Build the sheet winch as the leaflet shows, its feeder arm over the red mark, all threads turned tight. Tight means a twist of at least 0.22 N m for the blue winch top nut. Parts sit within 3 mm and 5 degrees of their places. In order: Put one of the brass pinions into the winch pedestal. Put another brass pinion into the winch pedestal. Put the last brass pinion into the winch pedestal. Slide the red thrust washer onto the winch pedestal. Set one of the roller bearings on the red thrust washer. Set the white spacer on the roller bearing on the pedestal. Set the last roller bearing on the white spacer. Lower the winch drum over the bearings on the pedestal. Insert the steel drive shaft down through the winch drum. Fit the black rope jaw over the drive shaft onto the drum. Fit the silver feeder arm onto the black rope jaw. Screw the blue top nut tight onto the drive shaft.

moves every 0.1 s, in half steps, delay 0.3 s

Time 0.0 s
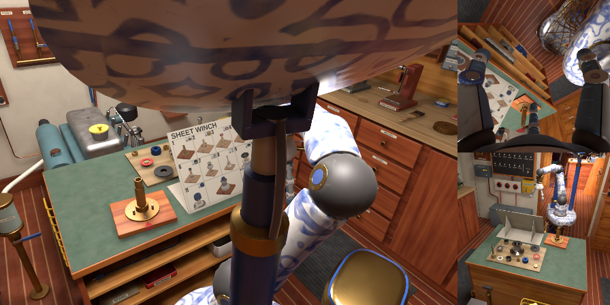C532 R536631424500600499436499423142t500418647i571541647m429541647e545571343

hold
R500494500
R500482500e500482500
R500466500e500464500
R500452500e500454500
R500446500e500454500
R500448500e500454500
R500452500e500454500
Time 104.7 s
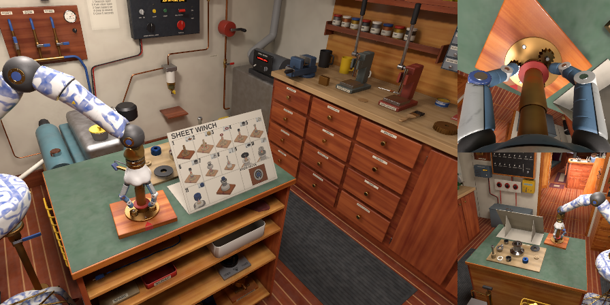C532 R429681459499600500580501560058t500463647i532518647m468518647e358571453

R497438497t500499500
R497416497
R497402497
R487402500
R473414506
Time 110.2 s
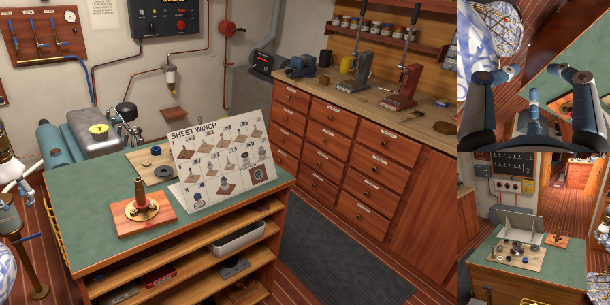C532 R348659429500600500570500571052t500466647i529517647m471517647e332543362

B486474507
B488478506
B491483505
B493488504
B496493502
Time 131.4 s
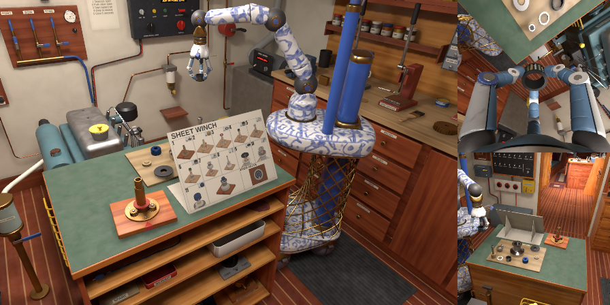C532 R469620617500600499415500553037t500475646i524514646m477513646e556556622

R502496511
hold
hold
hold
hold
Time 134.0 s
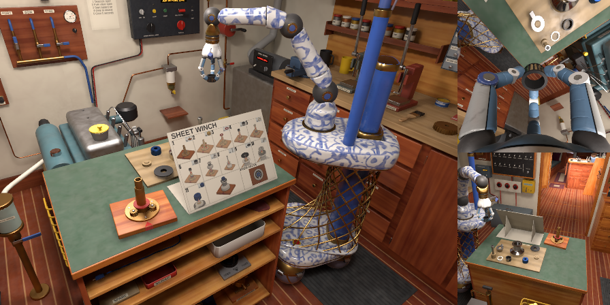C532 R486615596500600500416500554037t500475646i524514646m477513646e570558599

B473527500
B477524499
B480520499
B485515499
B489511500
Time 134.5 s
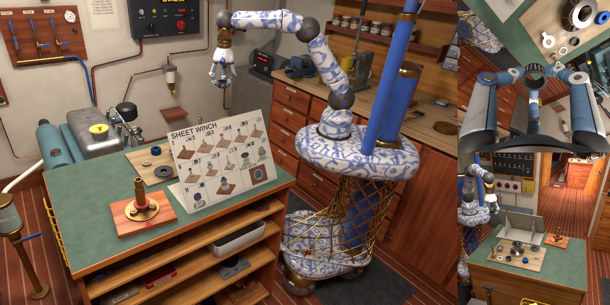C532 R498615578500600500416500554037t500475646i524514646m477513646e583558581

B494506500
B497503500
B498505500
B496511500
B493517500
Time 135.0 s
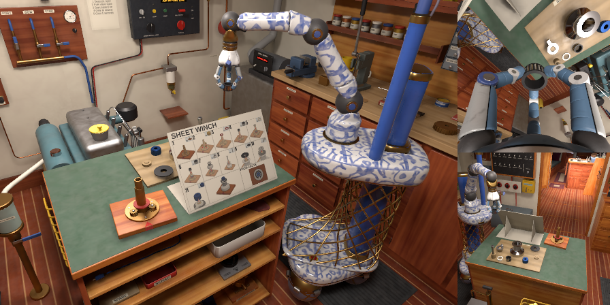C532 R503615571500600500416500554037t500475646i524514646m477513646e589558573

B490522499
B488527499
B486532499
B484536500
Rm515489492 B483538499
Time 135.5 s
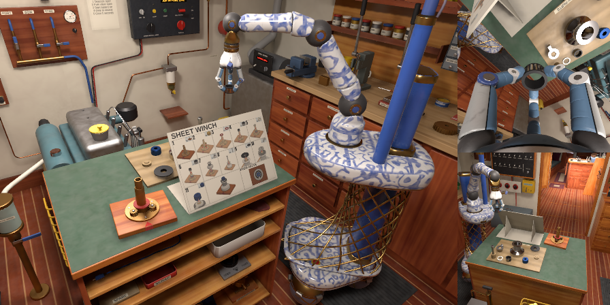C532 R505615563500600500416500554037t500475646i524514646m477513646e591558566

B483540499
B483541499
B483541499
B482540499
B483538499
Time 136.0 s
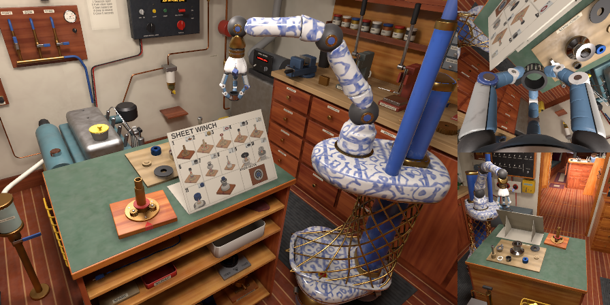C532 R510615543500600500416500554037t500474646i523514646m477513646e595558547

Ri485489493m516491493 B485535500
B487531500
B488526499
B490521499
B493515500
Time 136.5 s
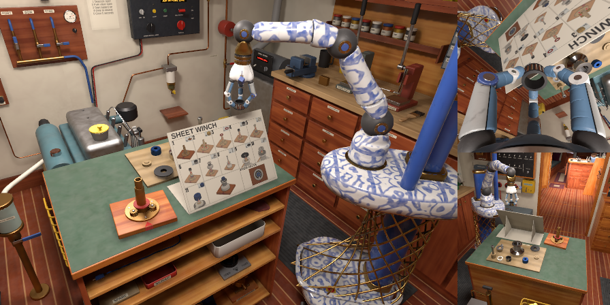C532 R514615522500600500416500554037t500474646i524514646m477513646e600558525

B496510500
B499505500
B502507499
B505516499
B509528499
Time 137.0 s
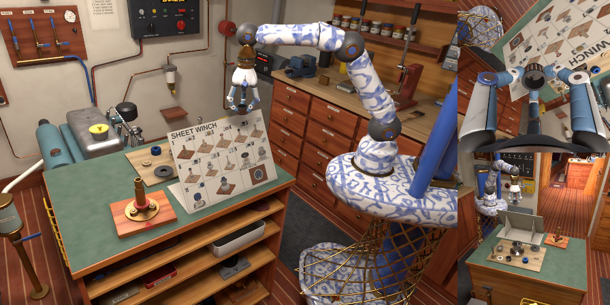C532 R517615513500600500416500555037t500474646i524513646m477513646e602558515

B512539498
B515547498
B517553497
B518557497
B518558497
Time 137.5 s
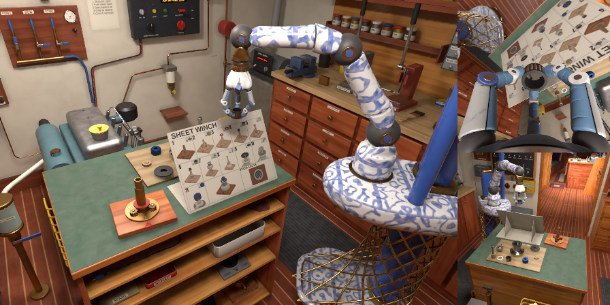C532 R510615503500600500417500555037t500474646i524513646m477513646e597558505

B518557497
B518552497
Ri484491493m515489493 B515546499
B512540500
B510531498
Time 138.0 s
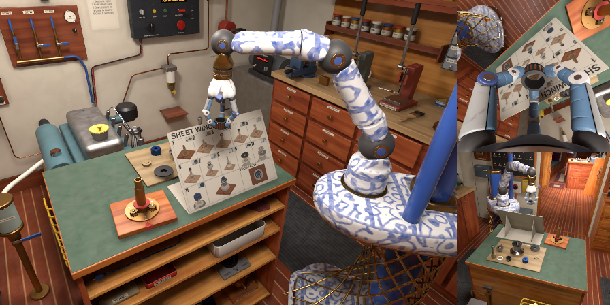C532 R497615482500600499418501557037t500474646i524513646m477513646e582558478

B506519498
B502509500
B504506500
B511511499
B520520499
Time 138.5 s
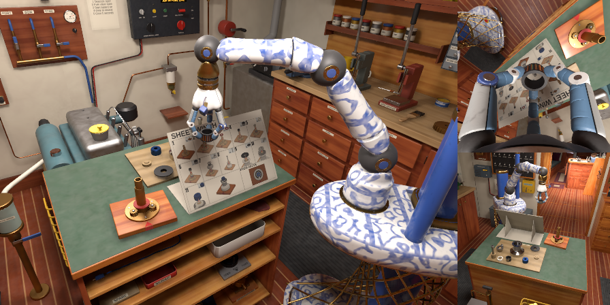C532 R488616463500600500417500556037t500474646i523514646m477513646e568561461

Rt500512496i485489493 B526528500
Rm516490493 B532535500
B537540499
B540543499
B541544499
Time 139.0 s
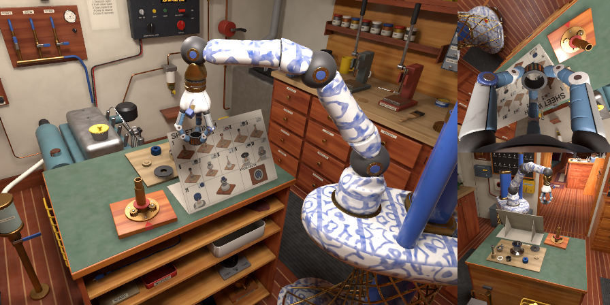C532 R479616458500600500417500556037t500474646i524514646m477513646e560561455

B540542499
B539541499
B536538499
B531533500
B525526500
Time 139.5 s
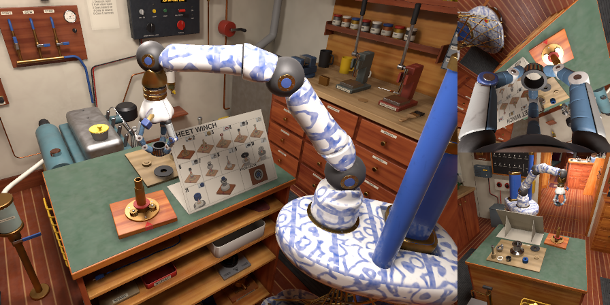C532 R453616440500600500418500557037t500474647i524513646m477512646e536561438

B517518500
R501498501 B509510499
Rt500514495i484491493m516491493
hold
hold
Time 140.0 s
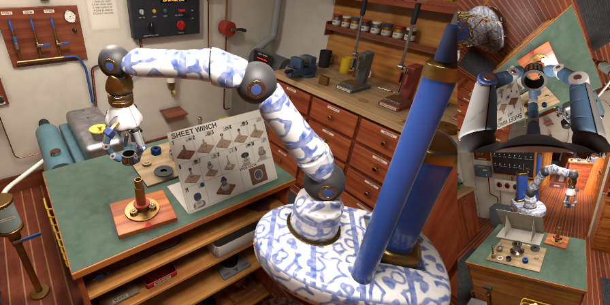C532 R436616429500600500418500557037t500474647i524513646m477512646e518561426

hold
hold
hold
R500504506
R497512514500502500500
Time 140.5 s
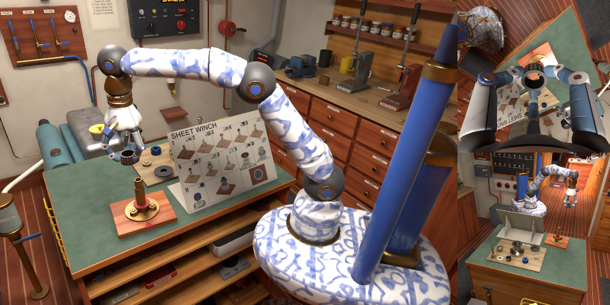C532 R436616429500600500418500557037t500474647i524513646m477513646e517561425

R496526528500504500500
R495538541500506500500
R492550555500510500500
R488562566500512500500
R487572573500512500500
R488574575501512501500
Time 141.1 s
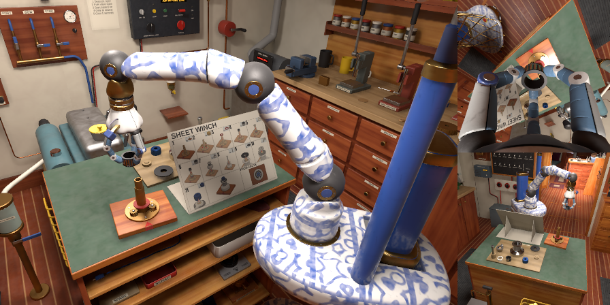C532 R436619433500600500419500558037t500474647i524513646m477513646e516562427

R491568566501510501500
R493562556501508501500
R493552542501506501500
R495544532500506500500
R495528518500504500500
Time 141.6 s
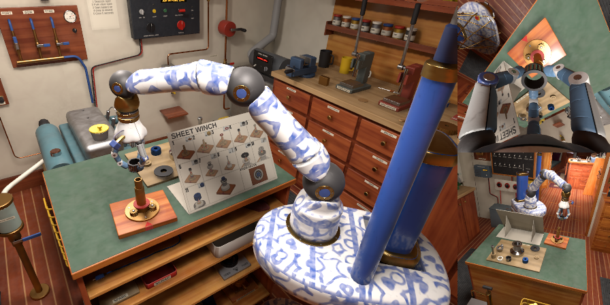C532 R433637450500600500425500567037t500474647i524513646m477513646e511567434

R498518510
R500508503
hold
hold
hold
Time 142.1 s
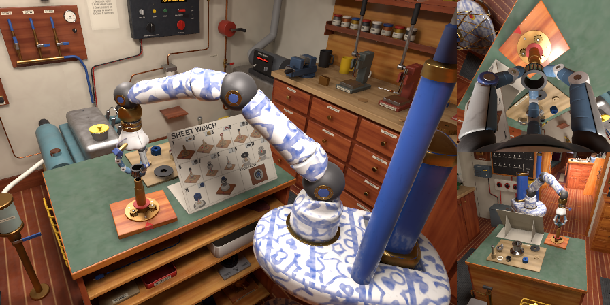C532 R431648459500600500429500570037t500474647i524513646m477513646e508571438

hold
R500498500
R499496499
hold
R499498499
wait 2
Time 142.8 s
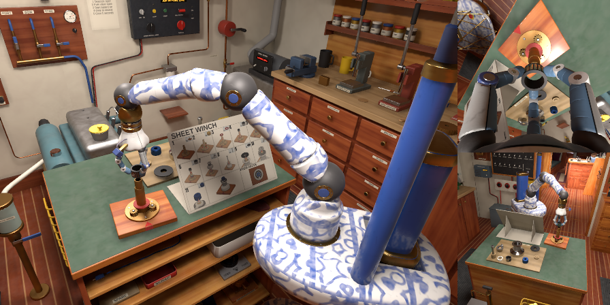C532 R431649459500600500429500570037t500474647i524513646m477513646e508571437

R499506499
R499514499497500500500
R499532499496500498500
R500546500
R500552500
R500550500
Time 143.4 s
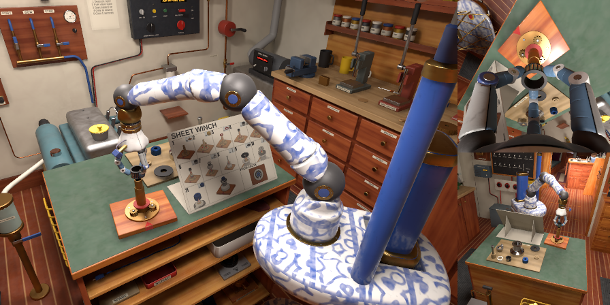C532 R431649459500600500429500570037t500474647i524513646m477513646e507572438

R500546500
R500544500
R500552500
R500560500
R500556500
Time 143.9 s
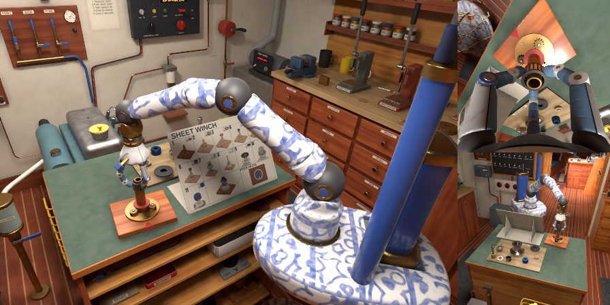C532 R430663459501600498429502570037t500474647i524513646m477513646e505575439

R500546500
R500532500
R500520500t500511496i488493495m511492495
R500508500t500504499i496497499m504497499
Rt500499500i501500500m500501500
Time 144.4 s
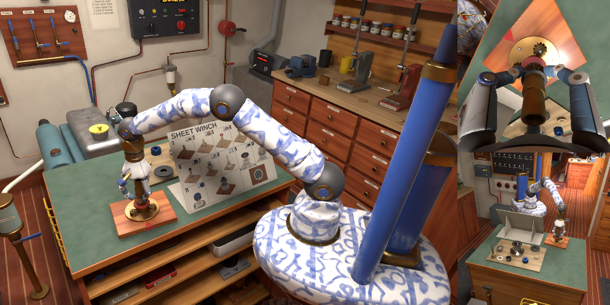C532 R430676459501600498429502570037t500474647i524513646m477513646e501580439

Rt500499500i501500500m499501500
Rt500498500i501501500m499501500
Rt500498500i502501500m498501500
Rt500496500i503502500m497502500
hold
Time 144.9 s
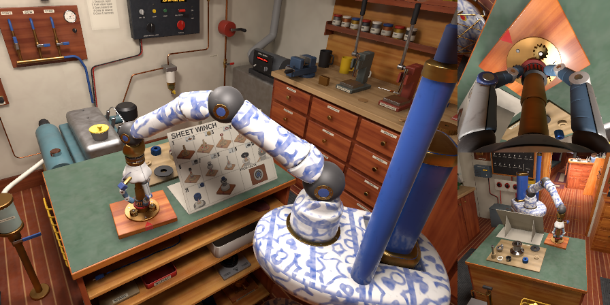C532 R430679459501600498429502570041t500472647i525514646m476514646e500581440

Ri501501500
Rt500499499
hold
hold
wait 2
R501492501
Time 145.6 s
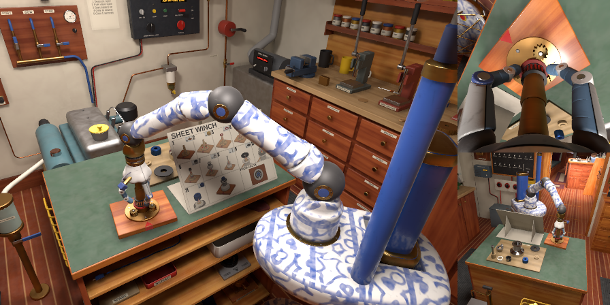C532 R430679459501600498429502570049t500467646i528516647m472516646e500581440

R501480501
R501460499
R501442499
R502422496
R503406492
R505396485
R506392480t500499500i501501500m499501500
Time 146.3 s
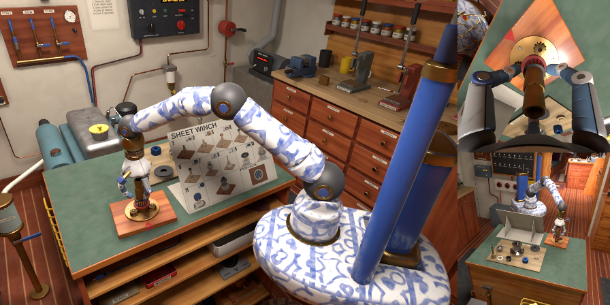C532 R430671458500600498429502570049t500467646i528516647m472516646e503578439

R508394473
R509398466501500499500
R512400458
R514404451
R514416451500500500500
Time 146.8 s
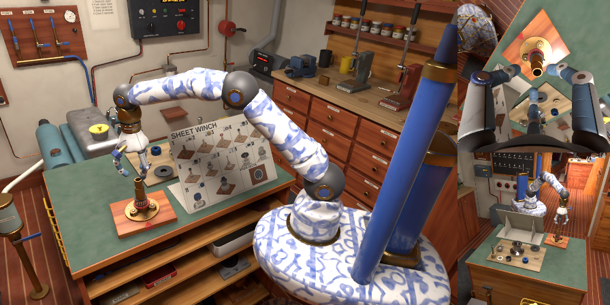C532 R432645454500600498429501570050t500467646i529516647m472516647e509569436

R513428452
R512446458
R509458463500500500500
R506474475
R505484485
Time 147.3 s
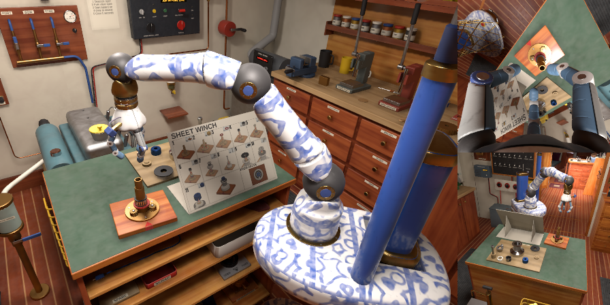C532 R435622442500600499429500570051t500466646i529517647m471517647e515563430

R502492493
hold
hold
hold
hold
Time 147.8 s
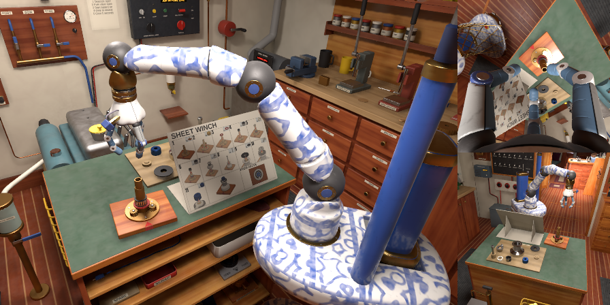C532 R437615436500600500429500570051t500466646i529517647m471517647e517561427

hold
B497497500
B491491500
B485484500
B479478500
B474473501
B470469501
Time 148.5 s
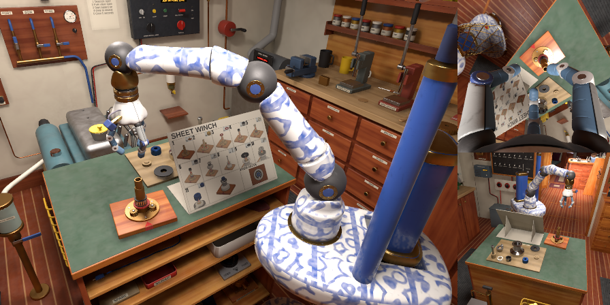C532 R439616438500600500429500570051t500466646i529517647m471517647e519561428

B467466501
B464463500
B463462500
B464462501
B465464501
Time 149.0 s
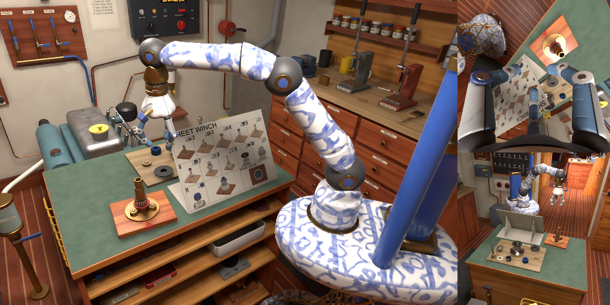C532 R457615450500600500428500570051t500466646i529517647m471517647e535561439

R500500500 B467466501
B471470500
B475474500
B481480500
B487486501
